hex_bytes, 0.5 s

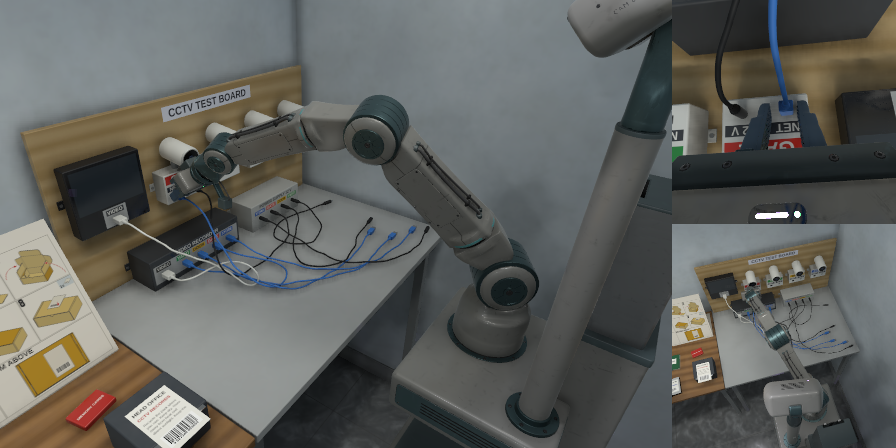R -366 508 997, -63 65 43, -56 0 -83, 28. Base. Camera 717, 1 51 86, 100 -3 0

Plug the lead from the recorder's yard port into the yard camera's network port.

86578667085E810854BF6800800800
